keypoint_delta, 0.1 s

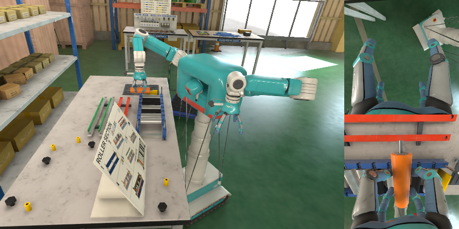R -176 573 1319, 0 100 0, 66 0 76, 49, tips 0 -31 122, 31 0 122, 0 32 123, -31 0 123. L 279 520 840, 0 100 0, -72 0 70, 126, tips 0 73 123, 73 0 123, 0 -73 123, -73 0 123. Base. Camera 1586, 3 49 87, 100 -6 0

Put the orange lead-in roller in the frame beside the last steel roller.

R518499448510500511491501488t500512496i484500495m500482494r517500494 L500500500 B500500500
